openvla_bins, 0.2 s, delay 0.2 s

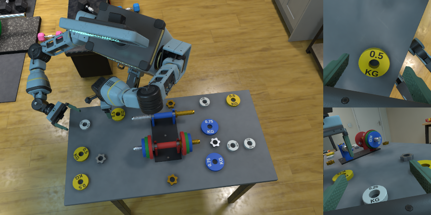R -477 63 1431, 91 36 -22, -42 80 -42, 110. L -282 4 1452, 2 49 87, -13 -86 49, 96. Base. Camera 2151, -2 -49 -87

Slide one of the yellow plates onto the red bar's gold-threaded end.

128 128 128 128 128 128 254 128 128 128 128 128 128 222 128 128 128
